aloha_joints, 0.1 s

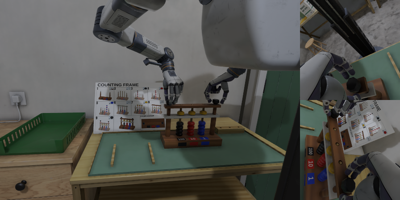R joints 67 54 -93 120 54 -44 22, 449 -115 223, 0 -1 -100, 60 80 -1, 39, tips 15 20 124, 24 74 126, 6 74 125, -10 40 66, -22 40 59. L joints 80 27 -103 82 118 -88 -116, 453 111 226, 0 1 -100, 97 23 0, 39, tips 15 -20 124, 24 -74 126, 6 -73 125, -10 -40 65, -21 -40 59. Torso joints 877. Base. Camera -254 295 411, 96 -13 -25, -13 -99 2
[1.403, 0.473, -1.789, 1.431, 2.060, -1.530, -2.027, 0.40, 0.015, -0.020, 0.124, 0.024, -0.074, 0.126, 0.006, -0.073, 0.125, -0.010, -0.040, 0.065, -0.021, -0.040, 0.059, 1.170, 0.943, -1.623, 2.091, 0.944, -0.767, 0.376, 0.40, 0.015, 0.020, 0.124, 0.024, 0.074, 0.126, 0.006, 0.074, 0.125, -0.010, 0.040, 0.066, -0.022, 0.040, 0.059, 0.877, 0.000, 0.000, 0.000]

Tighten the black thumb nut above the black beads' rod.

[1.384, 0.577, -1.762, 1.509, 2.088, -1.352, -1.779, 0.41, 0.015, -0.020, 0.124, 0.024, -0.074, 0.126, 0.006, -0.074, 0.125, -0.010, -0.040, 0.066, -0.021, -0.040, 0.059, 1.337, 0.922, -1.786, 1.974, 1.426, -0.633, -0.245, 0.41, 0.015, 0.020, 0.124, 0.024, 0.075, 0.126, 0.006, 0.074, 0.125, -0.010, 0.041, 0.066, -0.022, 0.040, 0.059, 0.877, 0.000, 0.000, 0.000]
